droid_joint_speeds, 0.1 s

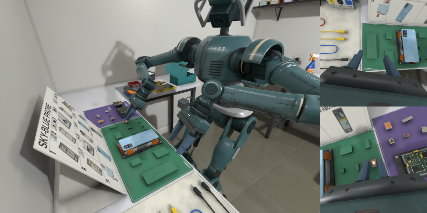R joints 70 48 -92 120 -151 76 86, 492 -175 40, 64 -4 -77, -7 -100 0, 22. L joints 71 65 -78 131 -128 71 57, 452 213 114, 56 -12 -82, -22 -98 0, 60. Torso joints 353. Base. Camera 696 536 454, -45 -78 -45, -86 51 -2

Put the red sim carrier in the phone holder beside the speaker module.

[0.00, 0.00, 0.00, 0.00, 0.00, 0.00, 0.00, 0.80, -0.01, -0.01, -0.01, 0.02, -0.05, 0.01, 0.03, 0.45, 0.000, 0.000, 0.000, 0.00]
